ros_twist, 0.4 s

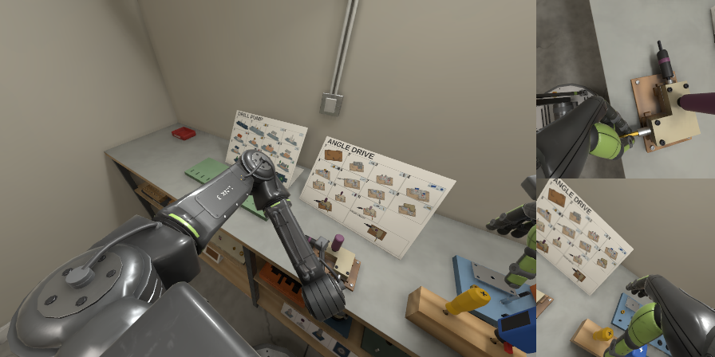R 457 -193 314, 0 0 -100, 100 0 0, 96, tips 15 -12 123, 21 106 124, 4 106 125, -13 107 122, -28 104 102. L 360 6 29, 56 -55 -62, 8 -71 70, 0, tips 15 -38 124, 16 -54 126, 7 -44 63, -10 -43 56, -22 -42 51. Base. Head 36 40. Camera 92 48 607, 62 45 -64, 58 -81 0

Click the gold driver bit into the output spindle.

right_twist: {linear: {x: 0.000, y: 0.000, z: 0.000}, angular: {x: 0.00, y: 0.00, z: 0.00}}
right_gripper: {position: 0.096}
right_thumb: {thumb_x: 0.000, thumb_y: 0.000, thumb_z: 0.000}
right_index: {index_x: 0.000, index_y: 0.000, index_z: 0.000}
right_middle: {middle_x: 0.000, middle_y: 0.000, middle_z: 0.000}
right_ring: {ring_x: 0.000, ring_y: 0.000, ring_z: 0.000}
right_little: {little_x: 0.000, little_y: 0.000, little_z: 0.000}
left_twist: {linear: {x: 0.009, y: 0.000, z: 0.001}, angular: {x: 0.00, y: 0.00, z: 0.00}}
left_gripper: {position: 0.000}
left_thumb: {thumb_x: 0.000, thumb_y: 0.000, thumb_z: 0.000}
left_index: {index_x: 0.000, index_y: 0.000, index_z: 0.000}
left_middle: {middle_x: 0.000, middle_y: 0.000, middle_z: 0.000}
left_ring: {ring_x: 0.000, ring_y: 0.000, ring_z: 0.000}
left_little: {little_x: 0.000, little_y: 0.000, little_z: 0.000}
cmd_vel: {linear: {x: 0.000, y: 0.000}, angular: {z: 0.000}}
head: {pan: 0.00, tilt: 0.00}
